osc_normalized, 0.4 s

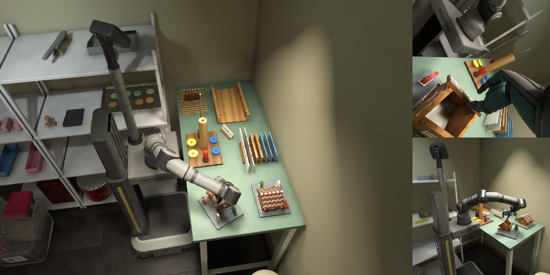R 355 -264 985, 15 24 -96, -28 94 19, 11, tips 13 23 105, 13 56 106, 5 37 62. Base. Camera 176 -985 2243, 10 64 -77, 99 -17 -1

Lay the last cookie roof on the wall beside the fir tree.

[0.162, 0.530, 0.198, -0.054, 0.032, -0.054, 0.84, 0.000, 0.003, 0.000, 0.000, 0.002, 0.000, 0.000, 0.000, 0.000, 0.000, 0.000, 0.000]
